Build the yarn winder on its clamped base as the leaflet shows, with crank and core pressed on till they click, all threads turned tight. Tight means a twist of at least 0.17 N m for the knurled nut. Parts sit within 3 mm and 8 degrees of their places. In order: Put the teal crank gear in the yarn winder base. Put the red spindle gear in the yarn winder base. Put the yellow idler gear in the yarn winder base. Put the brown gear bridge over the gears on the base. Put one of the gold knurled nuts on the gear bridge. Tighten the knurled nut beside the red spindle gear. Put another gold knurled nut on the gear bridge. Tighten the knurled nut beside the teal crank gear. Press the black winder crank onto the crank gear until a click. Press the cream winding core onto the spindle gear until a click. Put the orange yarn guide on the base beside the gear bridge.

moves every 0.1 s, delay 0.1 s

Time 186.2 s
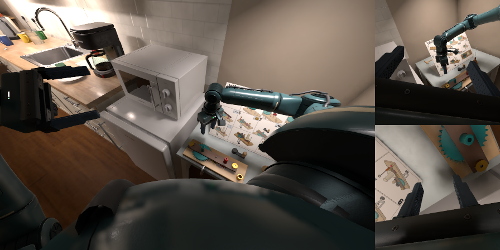C549 R524621347499600499417499444052e594561319 L446539310589506545540538416110e414595243 E472549

hold
hold
R498500499500501501500
R495500499500503502500
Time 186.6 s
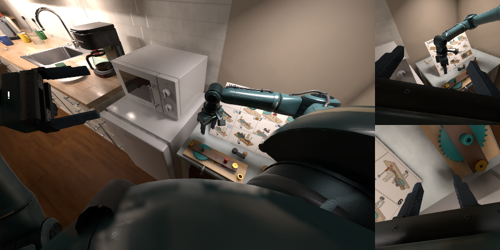C549 R524621347499600499417499444052e594561319 L446539310589506545540538416110e414595243 E472549

R492499498499505503500e497507499
R489499496499506504500e496512497
R486499495498509505500e496514496
R484498495498511506500e496515496
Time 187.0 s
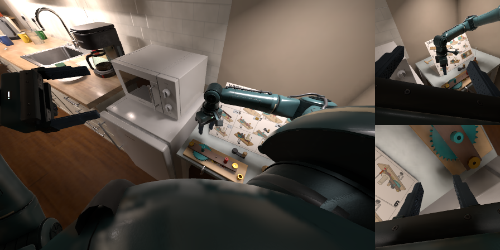C549 R521621346495600498413495450052e593563319 L446539310589506545540538416110e414595243 E472549

R483497494497514507500e496517494
R483497493496516508500e496520491
R485497494495518509500e497522488
R487497494494521510500e497524485
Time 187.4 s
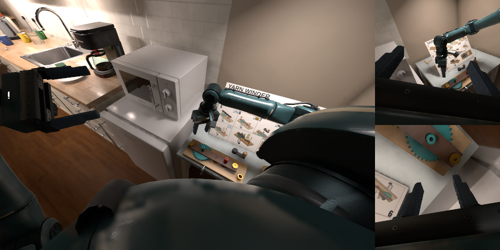C549 R514620344484599496406484469052e591571316 L446539310589506545540538416110e414595243 E472549

R489497495492524510500e498525482
R493498496491526509500e498526479
R499498497490527509500e499526476
R505500498489529508500e501524472
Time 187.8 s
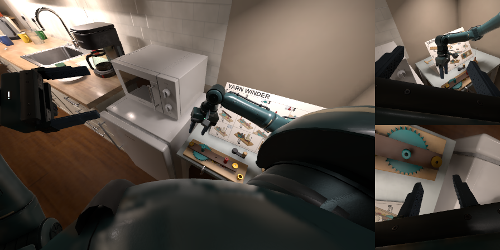C549 R509618342468595493405469506052e590582308 L446539310589506545540538416110e414595243 E472549

R512502500488531507500e502523469
R518504501488532506500e502521466
R524506500487533506500e504519464
R530507499486533505500e505516463
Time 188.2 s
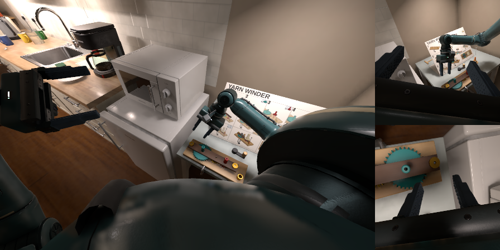C549 R514619342455589494423464552052e591592295 L446539310589506545540538416110e414595243 E472549

R535508498487532503500e504513463
R539509497487531501500e504509463
R542510495488531501500e505506464
R542511493489529500500e505504466
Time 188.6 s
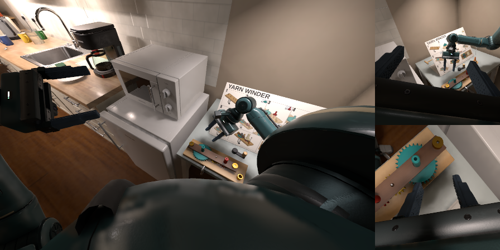C549 R529622341448586500460476588052e593597279 L446539310589506545540538416110e414595243 E472549

R541510491489526499500
R539508491490523499500
R536506491492521498500
R531505491494518498500
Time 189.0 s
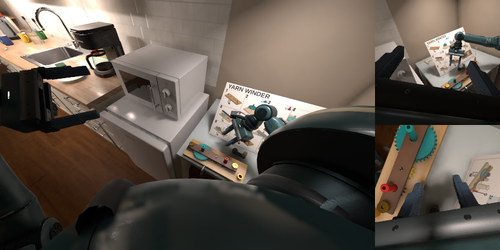C549 R547626338450586506499492600052e595598265 L446539310589506545540538416110e414595243 E472549

R524504491495513498500
R518503493496509499500
R511501496498506499500
R505501498
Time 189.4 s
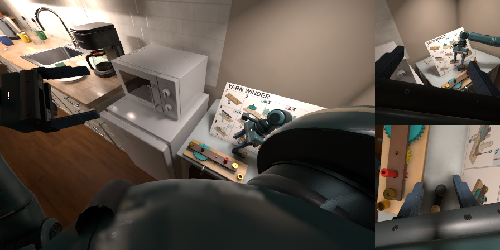C549 R559628334453588510520499598052e596597257 L446539310589506545540538416110e414595243 E472549

hold
R500500500500500500500
hold
hold
R500507500
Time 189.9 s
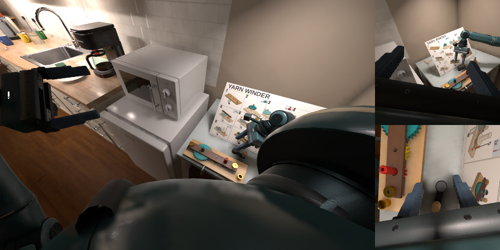C549 R560628334454588511523500597052e596597256 L446539310589506545540538416110e414595243 E472549

R501517500
R502526500
R502531500
R501528500500499500500
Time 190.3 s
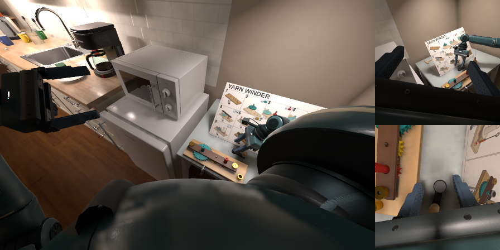C549 R561636334454588511522500597052e595598255 L446539310589506545540538416110e414595243 E472549

R501521500
R500512500
R500505500
hold
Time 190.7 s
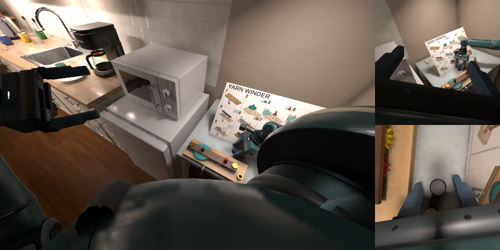C549 R561644334454588510522500598052e593600254 L446539310589506545540538416110e414595243 E472549

hold
R501501500500501500460
R501502499500501500460
R501502499500501500460
R500501500500501500460
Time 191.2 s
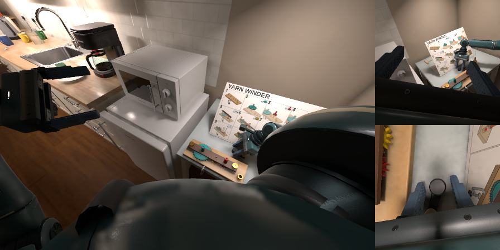C549 R561644334454588511523500597040e592600254 L446539310589506545540538416110e414595243 E472549

hold
hold
hold
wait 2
R500491500
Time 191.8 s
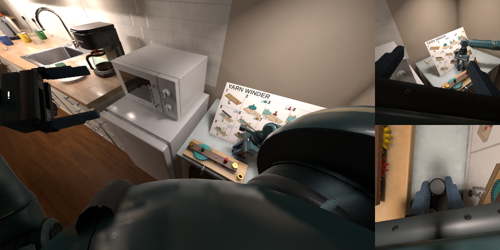C549 R561645334454588511524500597026e592600253 L446539310589506545540538416110e414595243 E472549

R500480500
R497469500501501500500
R490464498503502502500
R479465496506505504500
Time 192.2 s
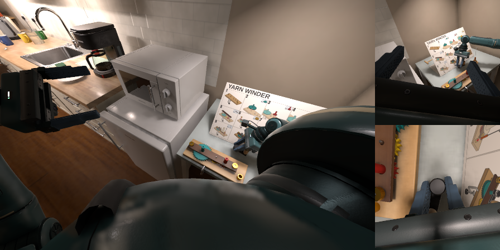C549 R560635334454588513524499597026e593599253 L446539310589506545540538416110e414595243 E472549

R468471494508507506500
R460479495505503504500
R454486496501497501500
R452494497498492498500
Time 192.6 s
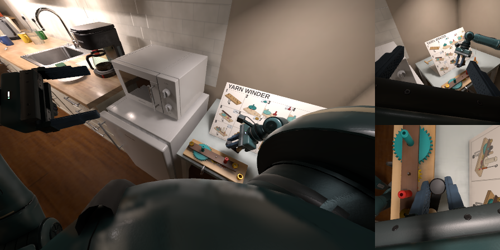C549 R546623331450584522530493595026e589601249 L446539310589506545540538416110e414595244 E472549

R452498497496490497500
R454499496495489496500
R457499496495490496500
R467499498496493497500
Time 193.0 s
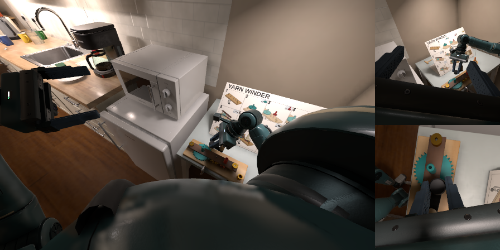C549 R525622329452587510515497599026e585605262 L446539310589506545540538416110e414595243 E472549

R478499499498495498500e493501519
R490500499499497500500
hold
R500500500
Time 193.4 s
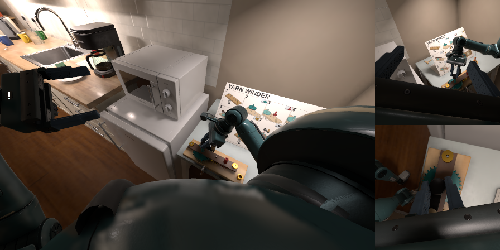C549 R517623329454588504509500600026e581606271 L446539310589506545540538416110e414595243 E472549

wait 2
R501502500
R501505501
R501506501
R500506500
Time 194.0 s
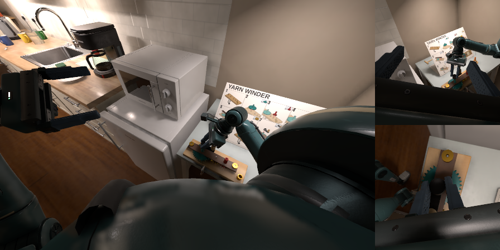C549 R517624329453588504509500600026e581606270 L446539310589506545540538416110e414595243 E472549

R500505500
R500505500
R500506500
R500506499
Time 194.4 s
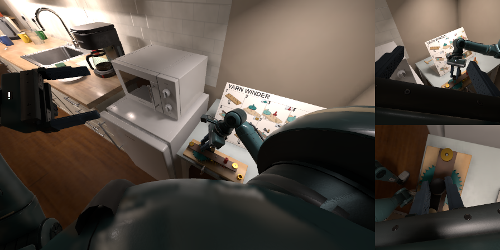C549 R517626329453588504509500600026e581606269 L446539310589506545540538416110e414595243 E472549

R500507500
R500506500
R500505500
R500506500
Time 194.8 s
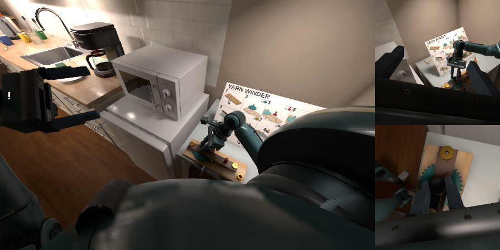C549 R517629329453588504509500600026e581606268 L446539310589506545540538416110e414595243 E472549

R500507500
R500500500
hold
hold
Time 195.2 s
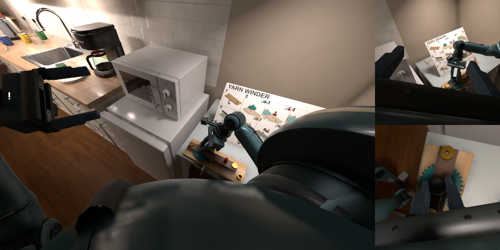C549 R517629329453588504509500600026e581606268 L446539310589506545540538416110e414596243 E472549

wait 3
R500501500
R500503500
R500506500
R500508500
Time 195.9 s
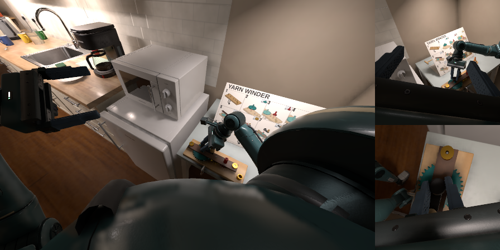C549 R517629329453588504509500600026e581606268 L446539310589506545540538416110e414596244 E472549

R500511500
R500513500
R500515500
R500517500499500498500
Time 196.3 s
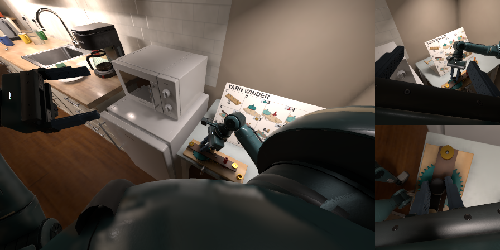C549 R517629330452588505509499600026e581606268 L446539310589506545540538417110e414596244 E472549

R500501501499500499500
hold
hold
hold
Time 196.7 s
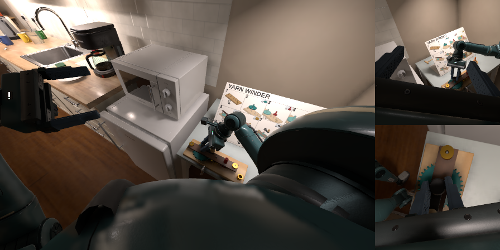C549 R517629329453588504509500600026e581606267 L446539310589506545540538416110e414595243 E472549

hold
hold
R499498500500500499500
R499495500
hold
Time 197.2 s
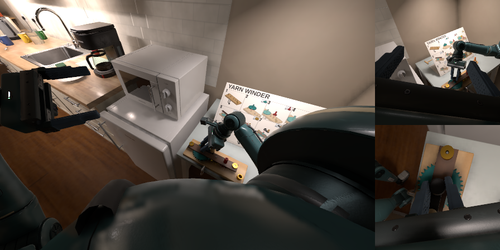C549 R517629329454589504509500600026e581606268 L446539310589506545540538416110e414595243 E472549

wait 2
R499500500
R499502500500500500518
R500503500
hold
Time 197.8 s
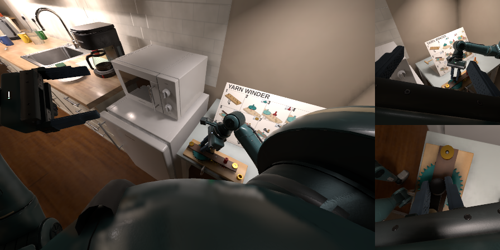C549 R517629329454589504509500600026e581606268 L446539310589506545540538416110e414595243 E472549

hold
hold
hold
hold
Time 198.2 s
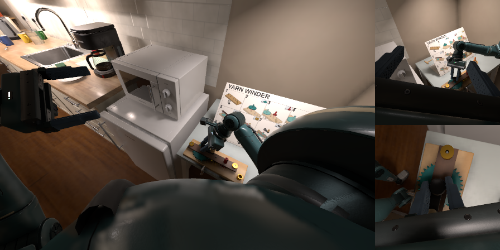C549 R517629329454589504509500600032e581606268 L446539310589506545540538416110e414595243 E472549

hold
hold
hold
R500489500
R500478500
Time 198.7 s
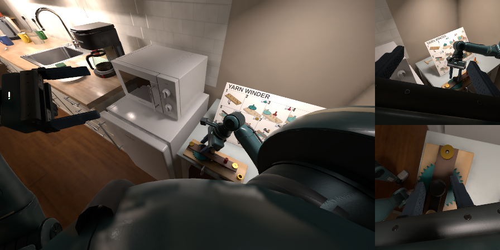C549 R517629329454589504509500600044e581606268 L446539310589506545540538416110e414595243 E472549

R500468502
R502463503500501501520e508492522
R510462509501504503500e523484521
R519464514501506506500e522485513
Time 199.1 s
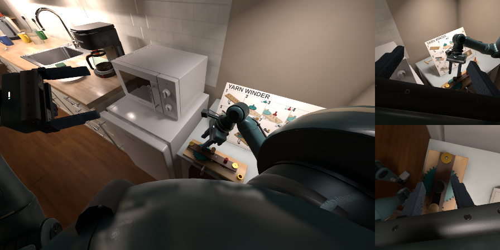C549 R518617329453588505509500600050e582605274 L446539310589506545540538416110e414595243 E472549

R526466519502508509500e516490505
R529467523503510510500e520488501
R531467525503511510500e517488501
R532467525503510510500
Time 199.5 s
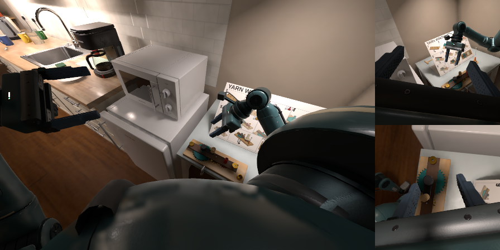C549 R528601337445582513521499598064e591599278 L446539310589506545540538416110e414595243 E472549

R531468524503510510500
R531467525503510510500
R532467525503511509500e509491508
R532467525503511509500e515486506
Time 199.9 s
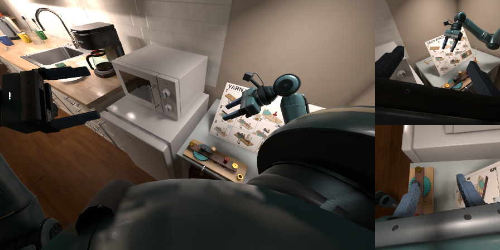C549 R541587348436572526536499593064e593597280 L446539310589506545540538416110e414596243 E472549

R533467524503511510500e512488508
R533467525504510510500
R532467525504510510500
R532466525503511509500
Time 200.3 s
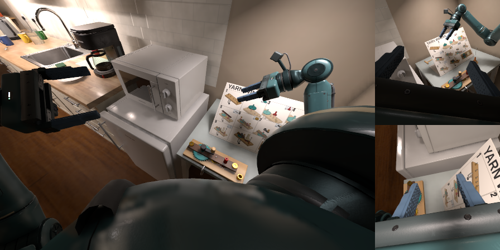C549 R556572359431561539550501586064e598591284 L446539310589506545540538416110e414595243 E472549

R533466524503511509500
R532467524503510510500
R532468524503510510500
R531469523503510509500
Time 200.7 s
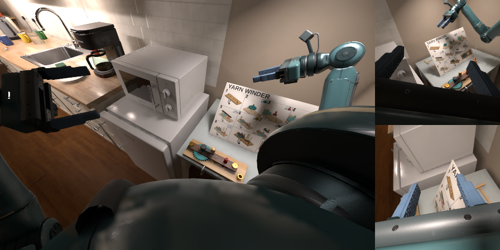C549 R570557369430548552562506578064e600586291 L446539310589506545540538416110e414595243 E472549

R524476517502508506500
R515484511502506504500
R507492506
hold
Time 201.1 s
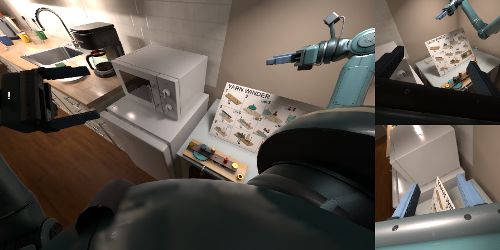C549 R580547377432539562570511571064e602581296 L446539310589506545540538416110e414595243 E472549

R500501500500500500500
R500501500
hold
B503495500
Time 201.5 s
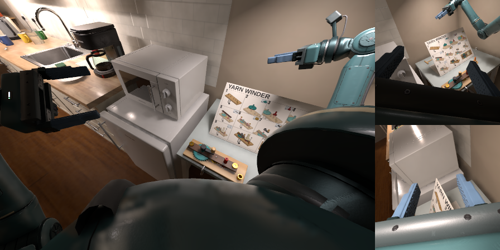C549 R581546378432539562571511570064e602581296 L446539310589506545540538416110e414595243 E472549

B507487499
B511478499
B514474498
B515473498
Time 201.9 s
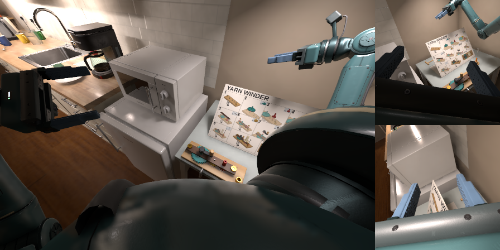C549 R581546378432539563571510570064e602581296 L446539310589506545540538416110e414595244 E472549

B513477499
B509483500
hold
hold
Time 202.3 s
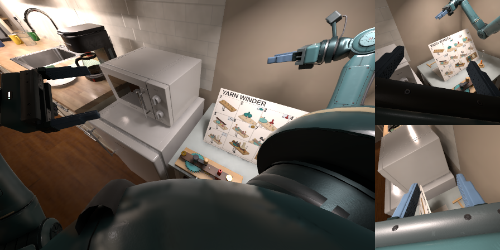C549 R581546378432539562571511570064e602581295 L446539310589506545540538416110e413595243 E472549

hold
hold
hold
hold
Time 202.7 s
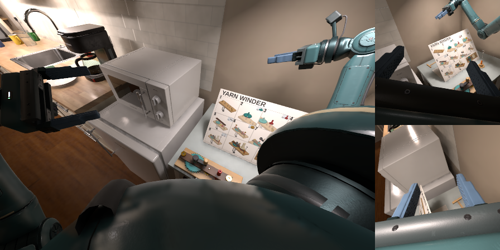C549 R581546378432539562571511570064e602581296 L446539310589506545540538416110e414595244 E472549

hold
R500500500
R505505502499501499500
R518519507496505497500
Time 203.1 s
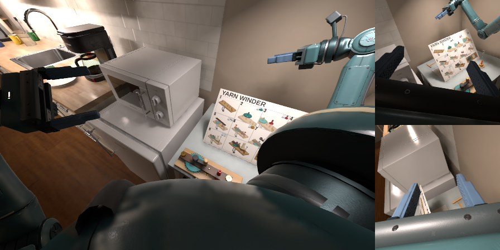C549 R581546378432539562571511570064e602581296 L446539310589506545540538416110e414595243 E472549

R536540512491510494500
R555562513487514491500
R571580506482517487500
R582591491478518484500
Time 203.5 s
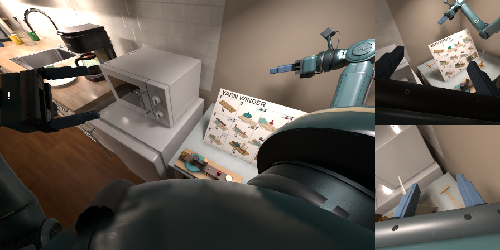C549 R595563382444552565580512559064e604581292 L446539310589506545540538416110e414595243 E472549

R586595474475516482500e509500481
R582589459474514482500e508499483
R572576450476511484500e507499484
R556556452480508487500e506498486
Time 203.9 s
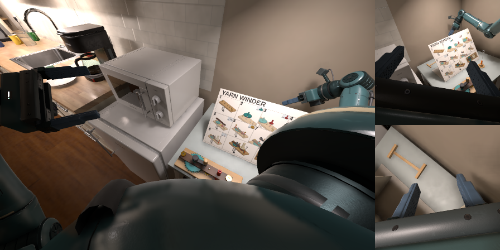C549 R631602374475582551594507534064e607581285 L446539310589506545540538416110e414595243 E472549

R537536463485505491500e505498491
R518517481492502495500
R506505494
hold
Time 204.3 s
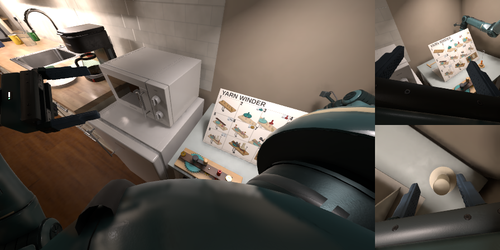C549 R648619359490594533597501526064e609580281 L446539310589506545540538416110e414595243 E472549

hold
hold
R500510500
R501522500
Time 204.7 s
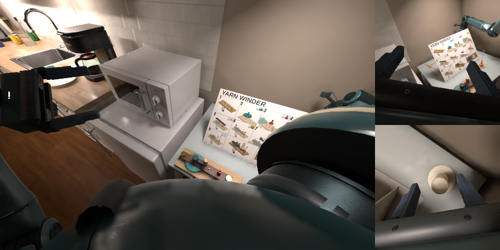C549 R648619359491594533597500526064e610580281 L446539310589506545540538416110e414595243 E472549

R501530499
R501532499
R500528500
R500520500
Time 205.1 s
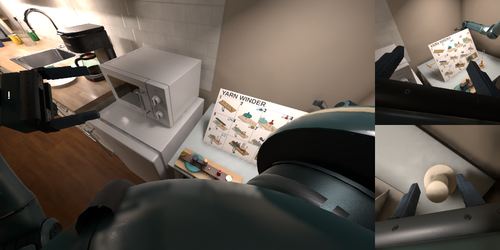C549 R649632358491594533597500526064e607583281 L446539310589506545540538416110e414595243 E472549

R500511500
hold
hold
hold
R500498499499500500460
